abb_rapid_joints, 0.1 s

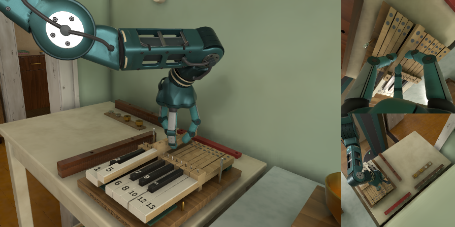R joints -28 43 50 38 -105 70, 492 296 82, 4 4 -100, 80 -60 1, 24, tips 0 -12 153, 21 12 153, -21 12 152. Torso joints 778. Base. Camera 513 -300 358, -6 94 -33, 99 8 6
MoveAbsJ [-28.1,42.5,49.8,37.9,-104.9,69.9], vmax, fine, tool0;
g_MoveTo 23.9;
Set_thumb [0.0,-11.8,153.2];
Set_index [21.4,12.3,152.7];
Set_middle [-21.0,12.1,152.2];
Set_torso [777.5];
Set_base [0.0,0.0,0.0];

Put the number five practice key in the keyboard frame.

MoveAbsJ [-28.0,42.7,48.5,37.7,-104.1,69.2], vmax, fine, tool0;
g_MoveTo 9.3;
Set_thumb [0.0,4.7,144.1];
Set_index [14.9,8.7,150.2];
Set_middle [-16.2,9.2,150.5];
